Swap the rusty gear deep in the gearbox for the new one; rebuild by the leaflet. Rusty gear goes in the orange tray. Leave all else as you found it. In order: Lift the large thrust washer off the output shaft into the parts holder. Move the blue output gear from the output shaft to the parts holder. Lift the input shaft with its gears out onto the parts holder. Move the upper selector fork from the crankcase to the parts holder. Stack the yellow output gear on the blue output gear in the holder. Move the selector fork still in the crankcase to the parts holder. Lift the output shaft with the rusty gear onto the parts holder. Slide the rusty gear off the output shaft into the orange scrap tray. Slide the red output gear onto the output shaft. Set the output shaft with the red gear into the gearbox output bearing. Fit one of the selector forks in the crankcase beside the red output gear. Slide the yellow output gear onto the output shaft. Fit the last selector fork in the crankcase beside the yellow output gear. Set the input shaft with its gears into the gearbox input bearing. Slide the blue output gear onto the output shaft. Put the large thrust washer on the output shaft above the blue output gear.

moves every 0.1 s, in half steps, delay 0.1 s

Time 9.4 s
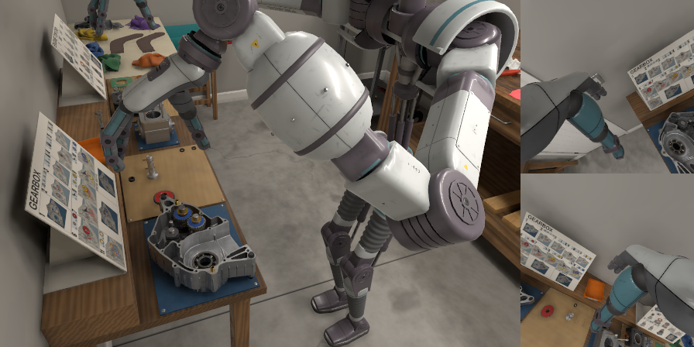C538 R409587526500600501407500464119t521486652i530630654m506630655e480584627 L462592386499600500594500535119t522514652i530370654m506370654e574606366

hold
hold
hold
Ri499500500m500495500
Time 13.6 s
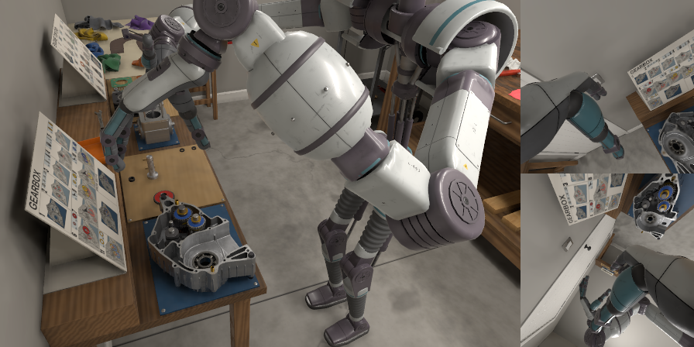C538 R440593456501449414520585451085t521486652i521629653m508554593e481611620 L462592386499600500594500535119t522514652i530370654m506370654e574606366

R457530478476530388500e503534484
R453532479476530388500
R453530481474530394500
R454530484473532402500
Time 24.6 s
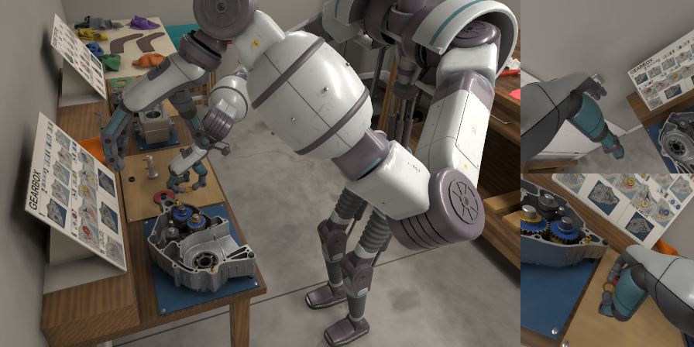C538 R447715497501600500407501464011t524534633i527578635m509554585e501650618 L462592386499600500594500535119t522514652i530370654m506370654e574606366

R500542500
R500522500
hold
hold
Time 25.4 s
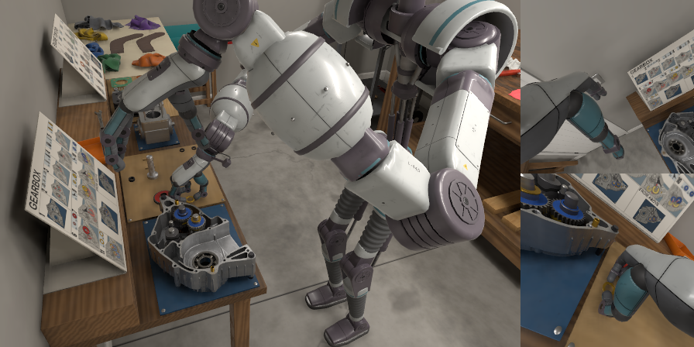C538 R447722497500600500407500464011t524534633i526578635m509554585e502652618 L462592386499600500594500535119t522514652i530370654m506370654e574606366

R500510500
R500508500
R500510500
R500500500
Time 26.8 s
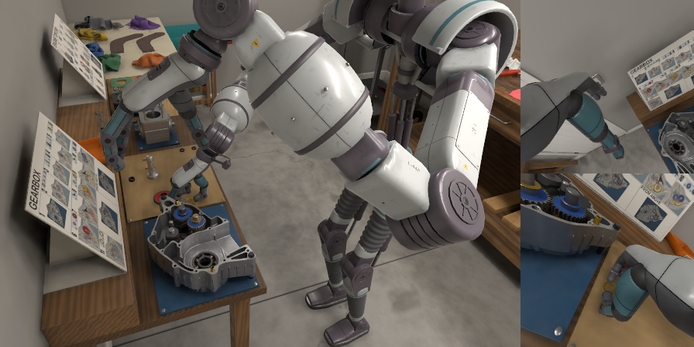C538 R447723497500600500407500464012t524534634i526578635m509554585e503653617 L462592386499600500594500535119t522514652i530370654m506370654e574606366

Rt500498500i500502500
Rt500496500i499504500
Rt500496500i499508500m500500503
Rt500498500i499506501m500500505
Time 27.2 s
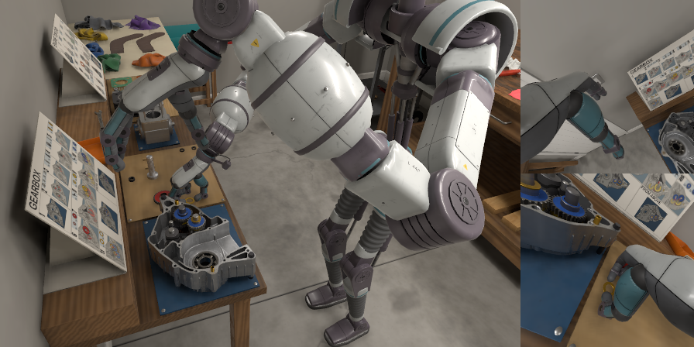C538 R447723497500600500407500464016t524531634i526580635m509554585e503653617 L462592386499600500594500535119t522514652i530370654m506370654e574606366

Rt500501500i499504501m500500506
R500498502i500503501m500500504
R500486502m500500503
R500468500
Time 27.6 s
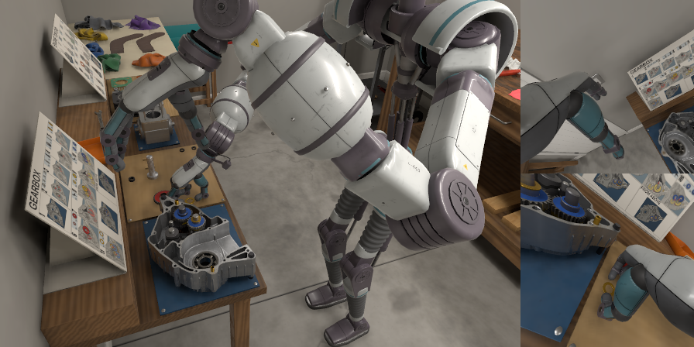C538 R447723497500600500407500464020t524530634i525587635m508554591e503653618 L462592386499600500594500535119t522514652i530370654m506370654e574606366

R500444498i500499500
R500426500
R500416500e480468511
R501416496500500500500e477468506
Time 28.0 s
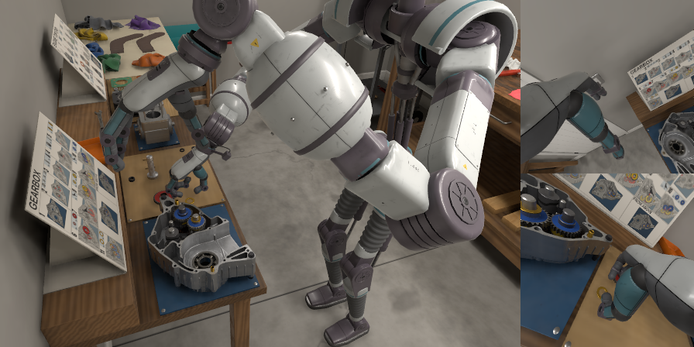C538 R447710497500600500407500464020t524530634i525587635m508554592e500648619 L462592386499600500594500535119t522514652i530370654m506370654e574606366

R501420486e477474492
R501426470e474484475
R502438442e471494448
R506460420500500500500t500502500i500498500e471508426
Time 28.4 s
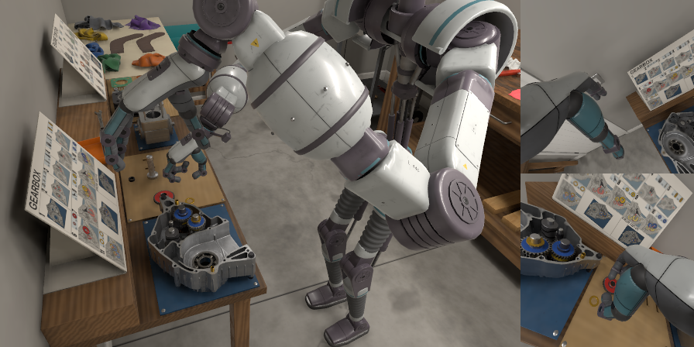C538 R447696494499600499407499464020t524530634i525586635m508554592e496644618 L462591386499600500594501535119t522514652i530370654m506370654e574606366

R507476404t500502499i500497499e474514410
R508488400t500506498i501494498m500500497e479516403
R506494399500500502500t500501499i500498499m500500501e483516401
R507500406t500499501i500502501m500500501e488514408
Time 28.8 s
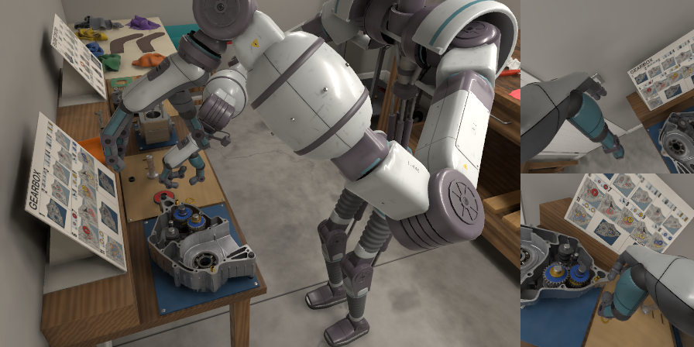C538 R448689473500600500407499464013t524534632i526582634m509554591e490647595 L462592386499600500594500535119t522514652i530370654m506370654e574606366

R508520424e495516428
R504532446
R503540474
R502534490
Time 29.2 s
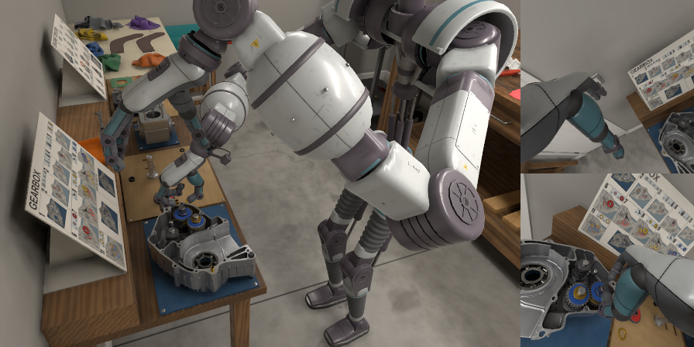C538 R449693459499600500407499464017t524532634i526585635m508554593e489650584 L462592386499600500594500535119t522514652i530370654m506370654e574606366

R500520502
hold
hold
hold
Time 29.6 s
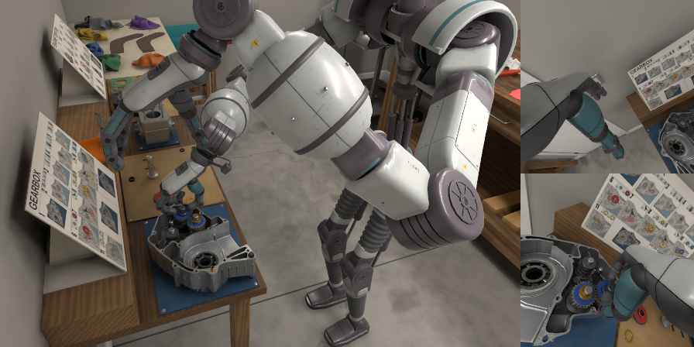C538 R449697458499600499407498464017t524532634i526585635m508554593e490652583 L462592386499600500594501535119t522514652i530370654m506370654e574606366

R500502500
R500506500
R500510500
R500512500
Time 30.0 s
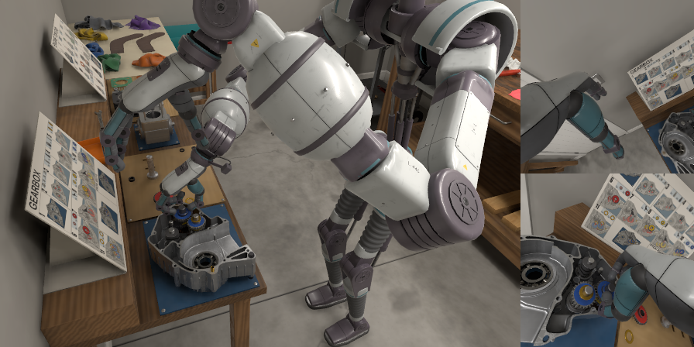C538 R449698458499600499407498464017t524532634i526585635m508554593e491652583 L462592386499600500594500535119t522514652i530370654m506370654e574606366

R500510500
R500510500
R500510500
R500512500
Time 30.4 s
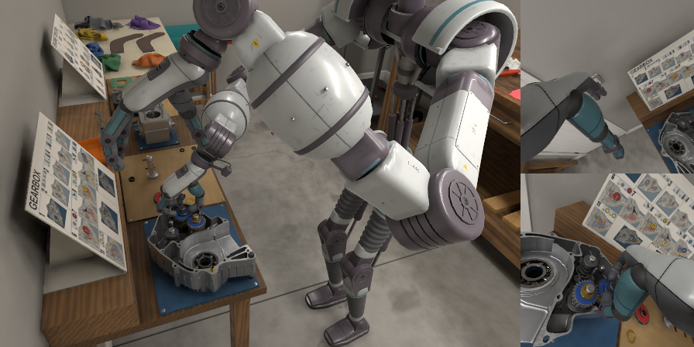C538 R449700458499600499407498464017t524532634i526585635m508554592e491653583 L462592386499600500594500535119t522514652i530370654m506370654e574606366

R500512500
R500500500
Rm500500503
hold
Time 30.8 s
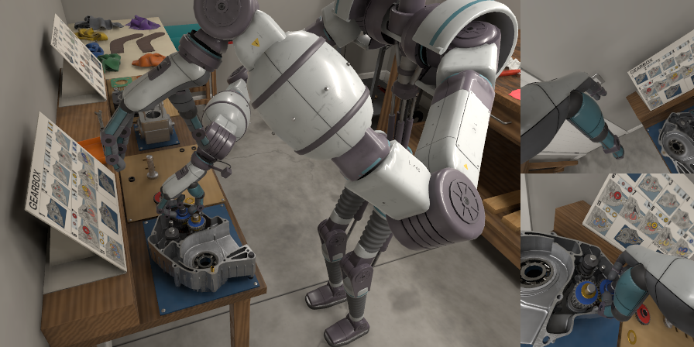C538 R449700458499600499407498464017t524532634i526585635m509554592e491653583 L462592386499600500594500535119t522514652i530370654m506370654e574606366

hold
Rm500501502
hold
hold
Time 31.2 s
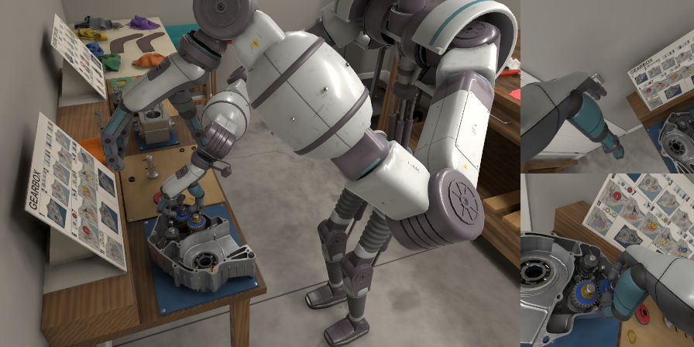C538 R449700458499600499407498464017t524532634i526585635m509554593e491653583 L462592386499600500594500535119t522514652i530370654m506370654e574606366

hold
Rt500502500i500498500
Rt500505500i500495500m499500500
Rt500508500i501492500m499500500
Rt500507500i501490500m501500500
Rt500499499i500499499m501500500
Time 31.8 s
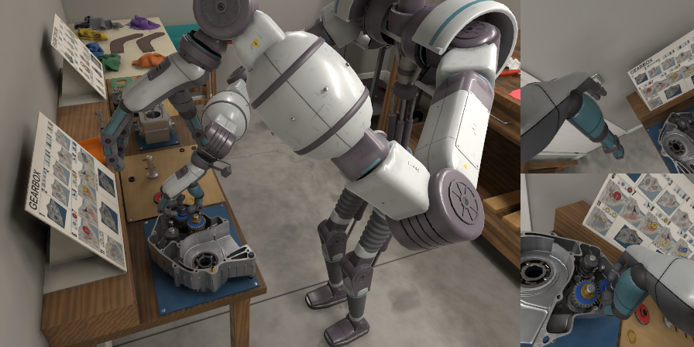C538 R449700458499600499407498464012t524535634i526580635m508554593e491653583 L462592386499600500594500535119t522514652i530370654m506370654e574606366

Rt501505496i501494496m500500497
Rt501512493i502489493m500499496
Rt502516493i503486493m500500496
Rt501512495i502489495m500500496
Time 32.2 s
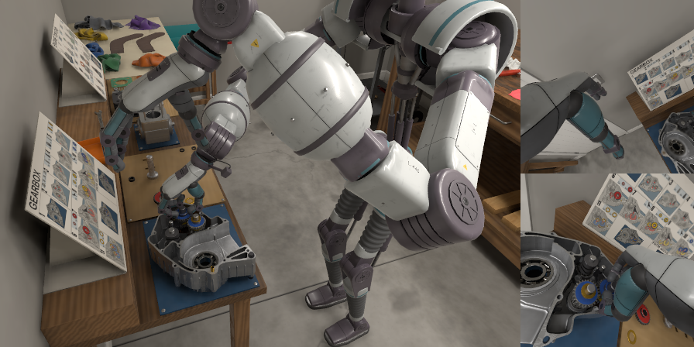C538 R449700458499600499407499464011t524535633i526579635m509554590e491653583 L462592386499600500594500535119t522514652i530370654m506370654e574606366

Rt500507497i501493497m500500496
Rt500506497i500495497m500500496
Rm500500496
Rm500500496 L500500500
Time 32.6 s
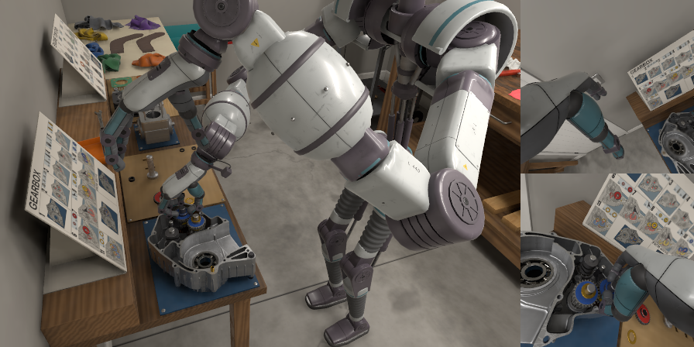C538 R449700458499600499407498464011t524535633i526579635m509554584e491653583 L462592386499600500594500535119t522514652i530370654m506370654e574606366

Rt500507498i501492498m500500496
hold
Ri501492497m500501498
R500494500
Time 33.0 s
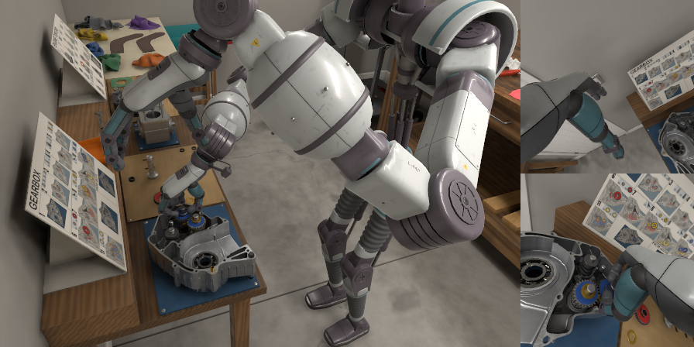C538 R449700458499600499407498464011t524535633i526579635m509554580e491653583 L462592386499600500594501535119t522514652i530370654m506370654e574606366

R500486500
R500474500t501509496i501492496m500501499
R500468500t502511496i502490496
R500464500t501512495i502488495
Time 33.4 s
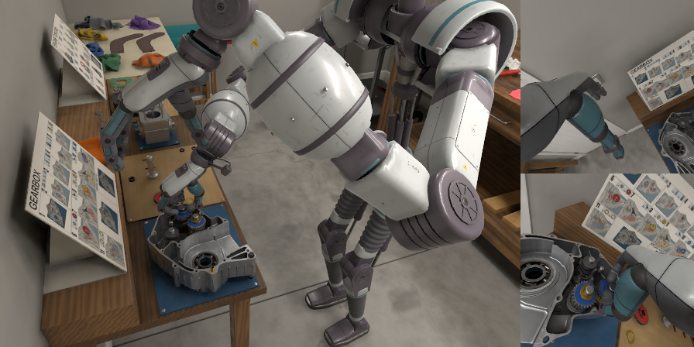C538 R449698458499600499407498464011t524535634i526578635m509556579e491653583 L462592386499600500594500535119t522514652i530370654m506370654e574606366

R500462500i502489495
R499456504502500498500t501509497i502492496e486478499
R498456514t501511496i502490495e486478510
R491476547t501512495i502489494e496484544
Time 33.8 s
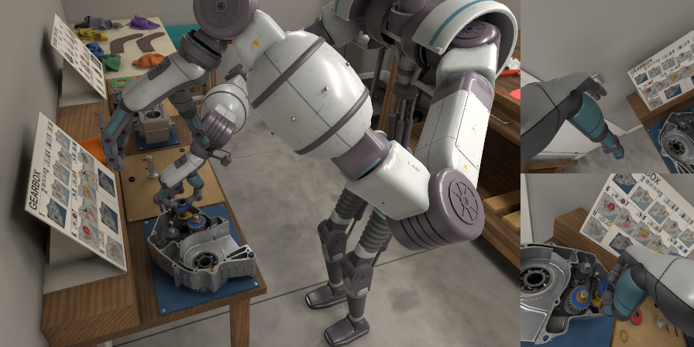C538 R449690458499600500407499464012t524535634i526578636m509556578e489650583 L462592386499600500594500535119t522514652i530370654m506370654e574606366

R487506583t502514494i502487493e508492581
R483518605t502516493i502485492e516492602
R480518610t502517492i503484491e519488607
R480520610e524484606
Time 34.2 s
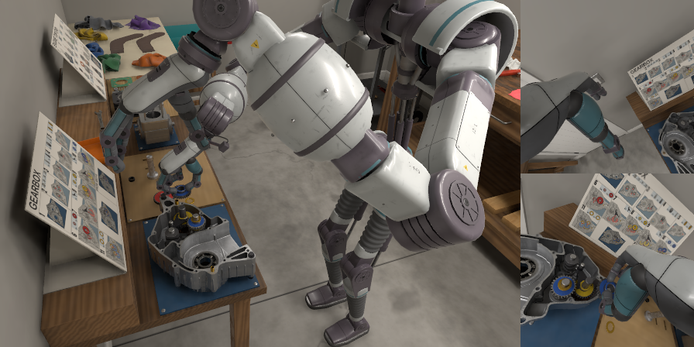C538 R447689475499600500407499464011t524535634i526578636m509556578e491646602 L462592386499600500594501535119t522514652i530370654m506370654e574606366

R482520609e528480605
R483520607500500500500e531476601
R483520607e532472595
R484528601e533474585
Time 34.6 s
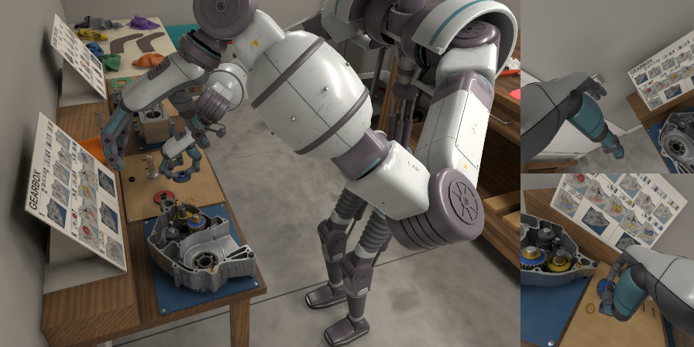C538 R443694498499600500407499464011t524535634i528578635m509556578e497642623 L462592386499600500594501535119t522514652i530370654m506370654e574606366

R484534589e532478573
R488548567e529490552
R491562547e525502533
R495566526e520512514
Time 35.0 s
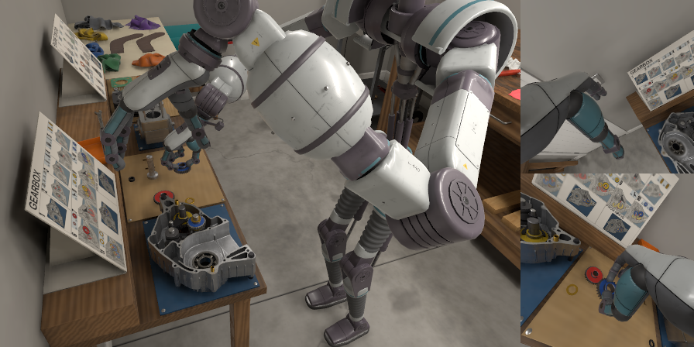C538 R440702515499600500407499464011t524535634i528578635m509556578e503639635 L462592386499600500594500535119t522514652i530370654m506370654e574606366

R498568514e516518503
R499558506
R500544502
R500522500
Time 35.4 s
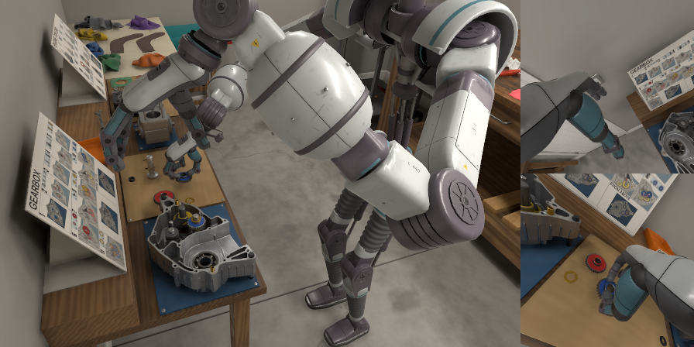C538 R439716518500600500407500464011t524535634i528578635m509556578e506643635 L462592386499600500594500535119t522514652i530370654m506370654e574606366

R502508500
hold
hold
hold
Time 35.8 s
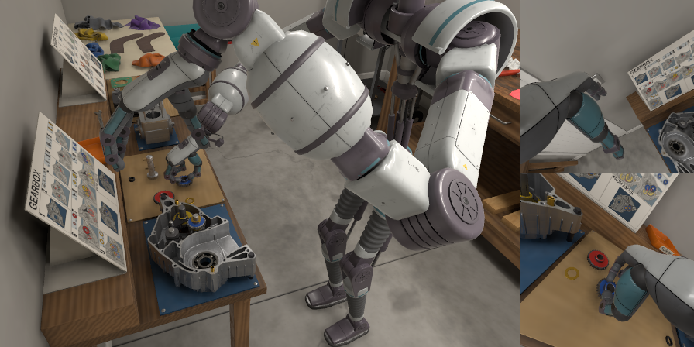C538 R439718518499600500407499464011t524535634i528578635m509556578e506643635 L462592386499600500594500535119t522514652i530370654m506370654e574606366

R498504500502500498500
R498508500503500496500
R500510498503500496500
R502508498
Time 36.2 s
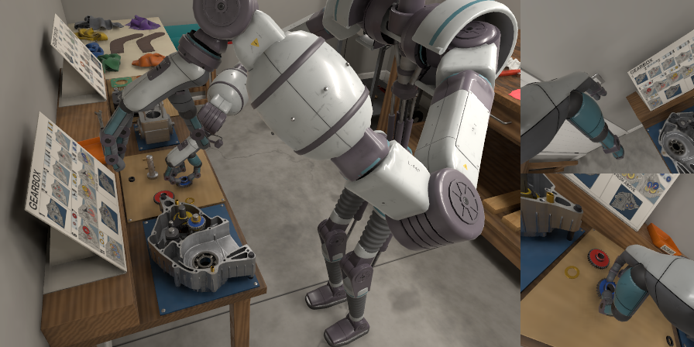C538 R439719518501600501407501464011t524535634i528578635m509556578e506644634 L462592386499600500594500535119t522514652i530370654m506370654e574606366

R500508500
R500508502
R500510500
R500508500
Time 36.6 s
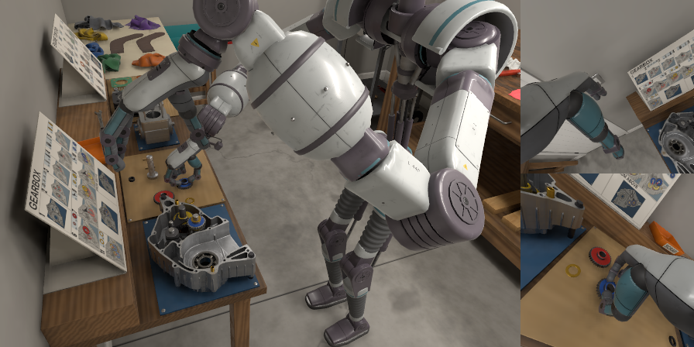C538 R439721518501600501407501464011t524535634i528578635m509556578e506645633 L462592386499600500594500535119t522514652i530370654m506370654e574606366

R500498500
hold
hold
hold
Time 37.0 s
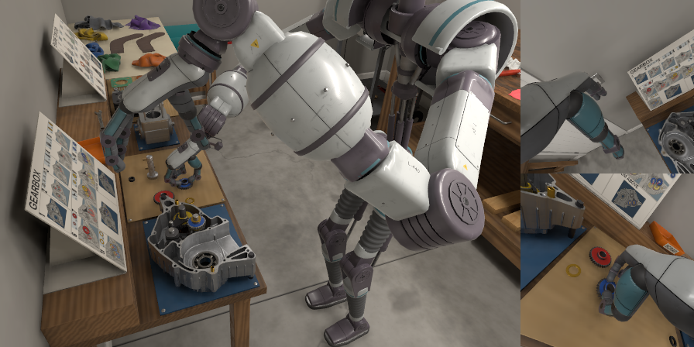C538 R439721518501600502407502464011t524535634i528578635m509556578e506645633 L462592386499600500594500535119t522514652i530370654m506370654e574606366

hold
hold
R502500500t502513494i501488494
Rt501505498i500496498
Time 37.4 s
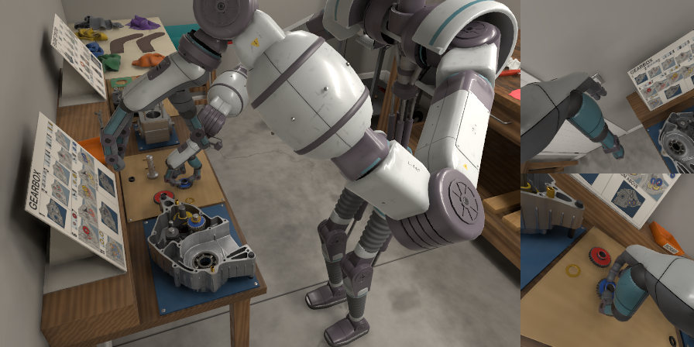C538 R439721518501600502407502464011t524535634i528578635m509556578e506645633 L462592386499600500594500535119t522514652i530370654m506370654e574606366

Rt500499500i501500500
Ri501501500
Rt499498500
Rt500498500i500502500
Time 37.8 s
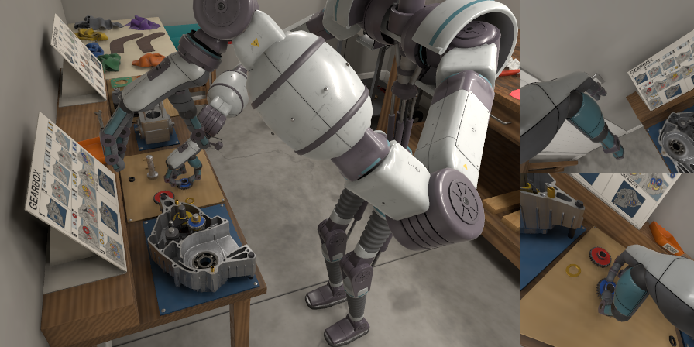C538 R439721518501600502407502464013t524534634i528579635m509556578e506645633 L462592386499600500594500535119t522514652i530370654m506370654e574606366

Rt500497500i499503500
Ri499505500m500499505
Ri498504500m500499507
Rm500500507
R500498500m500500507
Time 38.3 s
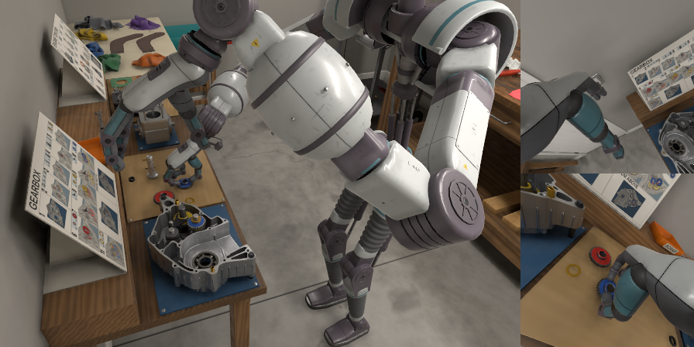C538 R439721518501600502407502464018t524531634i527584635m509555583e506645633 L462592386499600500594500535119t522514652i530370654m506370654e574606366

R500484500m500500506
R500466500m500499505
R498442500m500499503
R500422498
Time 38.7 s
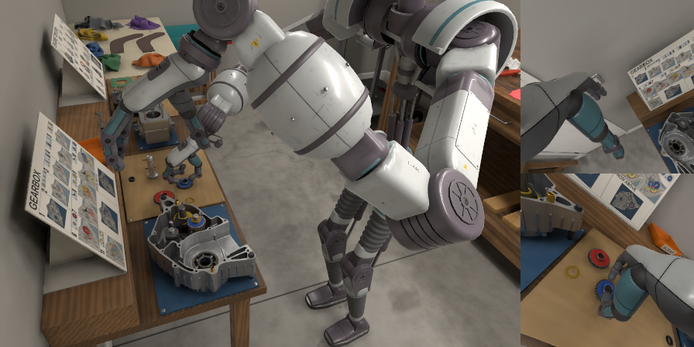C538 R439717518501600501407502464018t524531634i526584635m509555591e506644634 L462592386499600500594500535119t522514652i530370654m506370654e574606366

R498410498m500500501
R501412496e480464509
R506418481
R513426460t500502499i500498500
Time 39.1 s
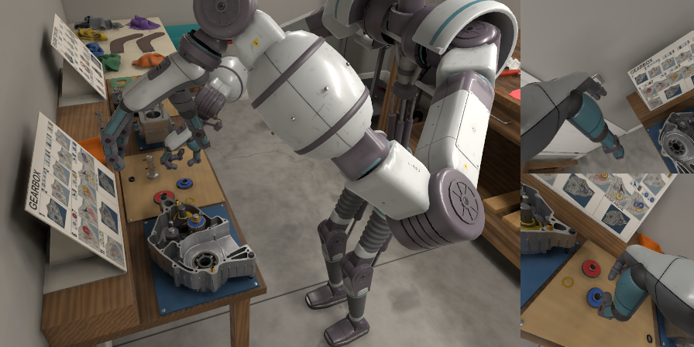C538 R439700518501600501407501464018t524531634i526584635m509554593e503638636 L462592386499600500594500535119t522514652i530370654m506370654e574606366

R520448433500500500500t500506499i501495500
R529470410498500502500
R533488398i500495500e472532418
R533496396499500504500e473532412
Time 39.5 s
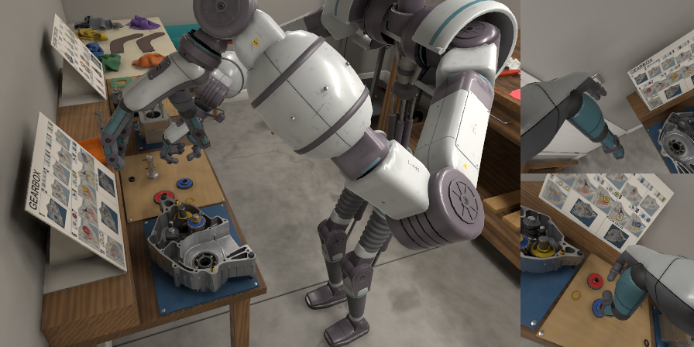C538 R443689505500600500407501464011t524536633i526580635m509554593e498639627 L462592386499600500594500535119t522514652i530370654m506370654e574606366

R531496396i500498500e476532408
R535502397500500502500t499501500e482534407
R533498396497500504500t500502500e485530406
R533496396t500502499i500496498m500500499e487524404
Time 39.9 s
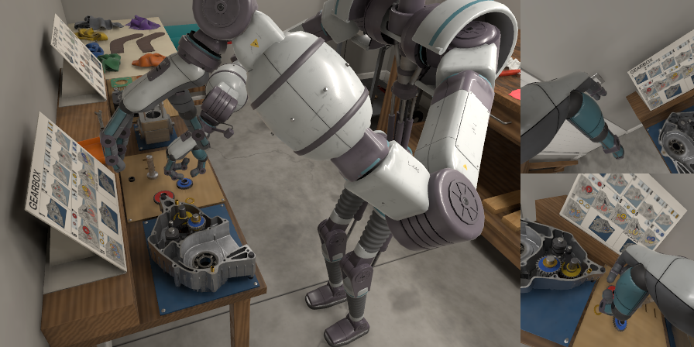C538 R450688483499600500407499464008t524537633i526577635m509554593e492646608 L462592386500600500594500535119t522514652i530370654m506370654e574606366

R533500396t500500501i500499500m499500500e491524403
R533500398497498504500t500502499i500498499m500500499e495520404
R530508412t500501501i500502501m500500501e501518417
R523518429499500504500e504518434
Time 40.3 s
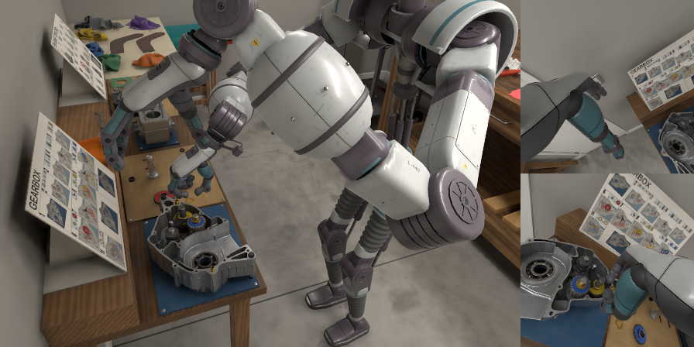C538 R457688461497600499407496464005t524539633i527575635m508554592e490651587 L462592386499600500594500535119t522514652i530370654m506370654e574606366

R514528456e507516459
R507532481
R500522498
R500508502498500500500
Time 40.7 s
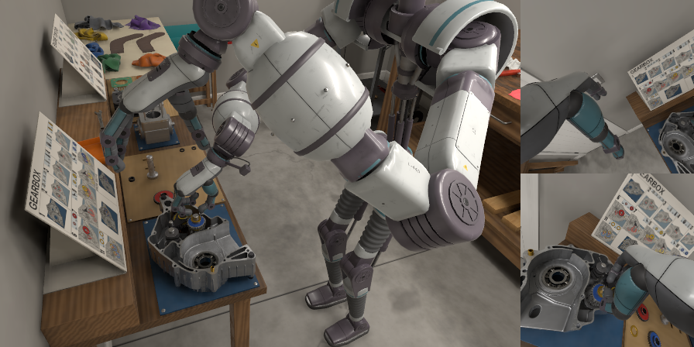C538 R460693451495600499407495464005t524540634i527577635m508554593e491654577 L462592386499600500594500535119t522514652i530370654m506370654e574606366

hold
hold
hold
R500506500
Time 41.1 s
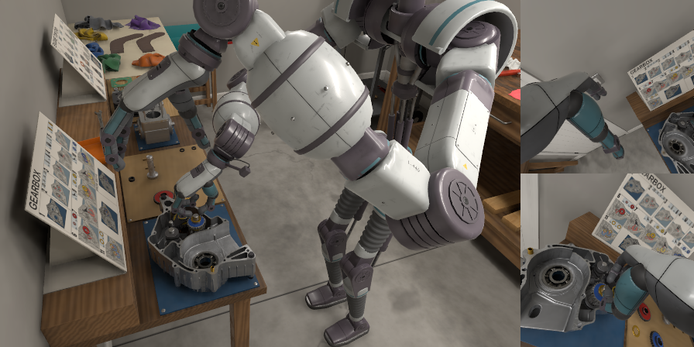C538 R460694451495600498407495464005t524540634i527577635m508554593e492654577 L462592386499600500594500535119t522514652i530370654m506370654e574606366

R500510500
R502512500
R502510500
R500510500
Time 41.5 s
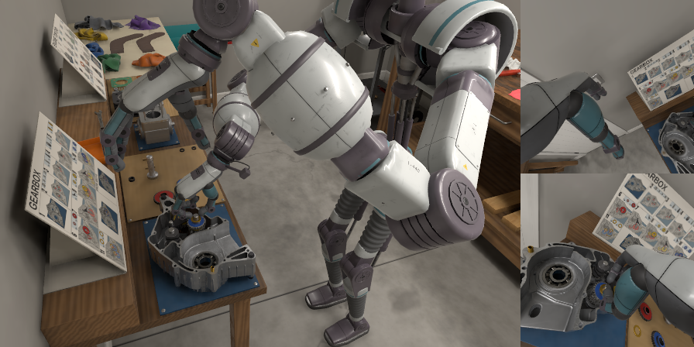C538 R460696451495600498407495464005t524540634i527577635m508554593e493655578 L462592386499600500594500535119t522514652i530370654m506370654e574606366

R500510500
R500510498
R500512500
R498510500
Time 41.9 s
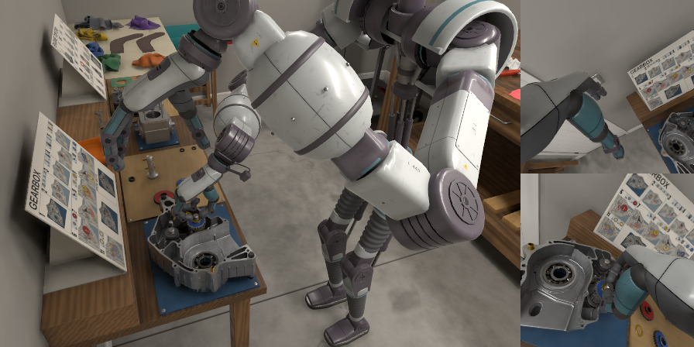C538 R460697451495600498407495464005t524540634i527577635m508554593e493656578 L462592386499600500594500535119t522514652i530370654m506370654e574606366

R500500500
Rt500499500
hold
hold
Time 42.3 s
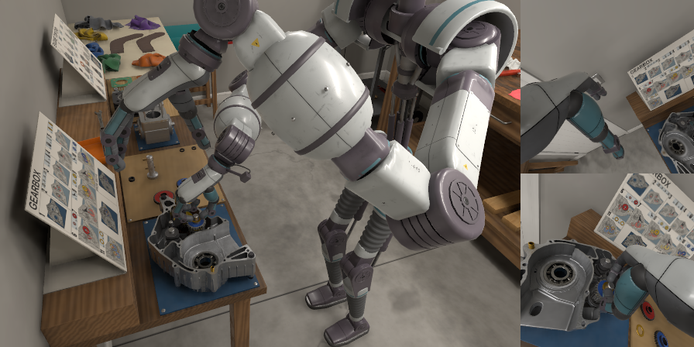C538 R461698451495600498407495464005t524540633i527577635m508554593e493656578 L462592386499600500594500535119t522514652i530370654m506370654e574606366

hold
hold
hold
hold
R500502500t500502500i500498500
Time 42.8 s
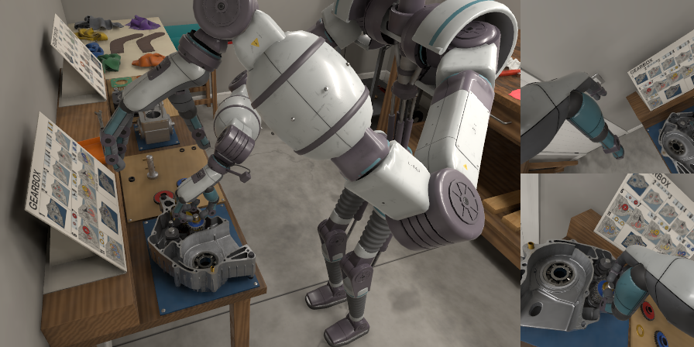C538 R460698451495600498407495464006t524539633i527577635m508554593e493656578 L462592386499600500594500535119t522514652i530370654m506370654e574606366

Rt500505500i500495500
hold
Rt500499500i500499500
Rt501503498i501497498m500500498
